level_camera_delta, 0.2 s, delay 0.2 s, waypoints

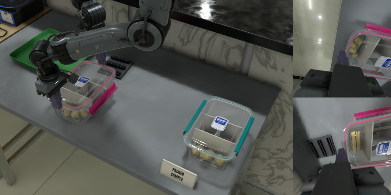R -167 873 1128, 6 100 -2, -48 2 -88, 0. L -299 874 891, 5 100 -3, 48 1 88, 0. Base. Camera 1778, 0 69 73, 100 -1 0

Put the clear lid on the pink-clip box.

R503500492499500500500 L508501500500500500500
